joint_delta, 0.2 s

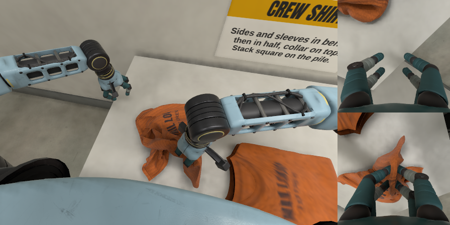R joints 79 24 -92 133 77 -92 -35, 256 -24 961, 1 0 -100, -82 57 -1, 0, tips 18 -7 132, 19 10 132, -19 4 131, -19 -13 130. L joints 72 67 -90 107 72 -70 -12, 470 302 892, 14 0 -99, -56 82 -9, 41, tips 19 29 131, 19 -28 131, -19 -28 131, -19 28 131. Torso joints 741. Base. Head 12 60. Camera 119 15 1424, 48 10 -87, 20 -98 0

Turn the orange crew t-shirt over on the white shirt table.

R500500500501500500501499t500524486i500467479m500472480r500529483 L495515499538492494534514t500507500i500493500m500492500r500507500 B500500500 E500500
